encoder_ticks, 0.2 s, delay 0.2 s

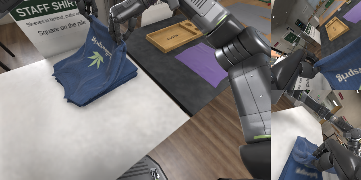R joints 101 24 -68 69 125 -81 -61, 547 -16 209, 4 27 -96, -31 92 24, 4, tips 13 31 124, 22 49 125, 2 50 127, -12 49 122, -28 49 109. L joints 112 22 -89 51 103 -52 -22, 740 98 209, 26 -4 -96, -65 73 -21, 2, tips 18 -39 124, 27 -57 125, 8 -56 127, -13 -50 121, -28 -52 109. Torso joints 180. Base. Head -9 46. Camera 157 -12 449, 56 -11 -82, -15 -99 3
3198,2323,1277,2834,3465,1129,1350,4,13,31,124,22,49,125,2,50,127,-12,49,122,-28,49,109,3323,2294,1034,2633,3222,1456,1797,2,18,-39,124,27,-57,125,8,-56,127,-13,-50,121,-28,-52,109,180,0,0,2048,1949,2568

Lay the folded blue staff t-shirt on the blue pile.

3168,2341,1254,2820,3472,1130,1295,0,20,74,102,18,25,113,5,36,119,-12,47,121,-28,50,109,3288,2269,1021,2623,3201,1503,1808,0,21,-78,102,20,-38,116,5,-41,119,-13,-50,121,-28,-53,110,179,0,0,2048,1948,2568
